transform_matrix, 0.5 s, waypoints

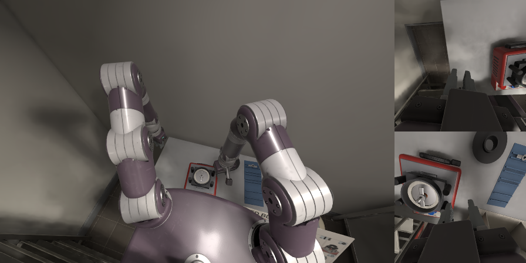R 320 -23 208, -1 0 -100, 49 -87 -1, 36. L 368 340 251, 0 0 -100, -24 -97 0, 17. Base. Camera 13 22 965, 57 16 -81, 28 -96 0
right matrix: 0.873 0.488 -0.005 0.320 0.488 -0.873 0.005 -0.023 -0.002 -0.007 -1.000 0.208; gripper: 0.036
left matrix: 0.970 -0.242 -0.004 0.368 -0.242 -0.970 0.001 0.340 -0.004 0.000 -1.000 0.251; gripper: 0.017
base: 0.000 0.000 0.000

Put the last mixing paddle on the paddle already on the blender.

right matrix: 0.446 0.895 -0.003 0.395 0.895 -0.446 -0.003 -0.147 -0.004 -0.002 -1.000 0.136
left matrix: 0.970 -0.241 -0.003 0.368 -0.241 -0.970 0.001 0.340 -0.003 0.000 -1.000 0.251
